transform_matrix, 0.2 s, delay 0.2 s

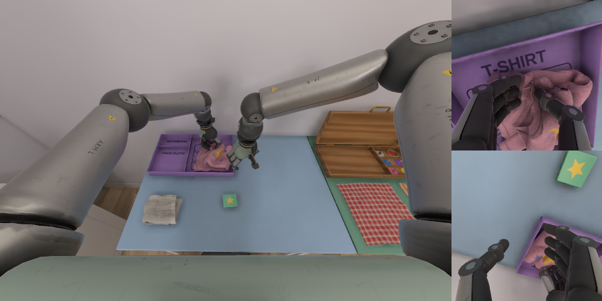R 507 -75 905, 15 1 -99, -40 91 -5, 61, tips 0 -40 145, 23 38 146, 0 39 147, -23 38 146. L 670 73 809, 2 -12 -99, -33 -94 11, 24, tips 0 22 144, 23 -17 146, 0 -20 146, -23 -16 146. Base. Head 0 52. Camera 132 0 1452, 62 0 -79, 0 -100 0
right matrix: -0.905 -0.401 0.145 0.507 -0.404 0.915 0.005 -0.075 -0.135 -0.054 -0.989 0.905; gripper: 0.061; thumb: 0.000 -0.040 0.145; index: 0.023 0.038 0.146; middle: 0.000 0.039 0.147; ring: -0.023 0.038 0.146
left matrix: 0.945 -0.328 0.016 0.670 -0.324 -0.938 -0.122 0.073 0.055 0.110 -0.992 0.809; gripper: 0.024; thumb: 0.000 0.022 0.144; index: 0.023 -0.017 0.146; middle: 0.000 -0.020 0.146; ring: -0.023 -0.016 0.146
base: 0.000 0.000 0.000
head: -0.001 0.901

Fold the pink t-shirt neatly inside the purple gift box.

right matrix: -0.905 -0.401 0.145 0.507 -0.404 0.915 0.004 -0.075 -0.134 -0.055 -0.989 0.905; thumb: 0.000 -0.039 0.145; middle: 0.000 0.038 0.147
left matrix: 0.947 -0.320 0.019 0.670 -0.319 -0.947 -0.040 0.072 0.031 0.032 -0.999 0.810; gripper: 0.025; thumb: 0.000 0.022 0.145; index: 0.023 -0.017 0.147; middle: 0.000 -0.020 0.147
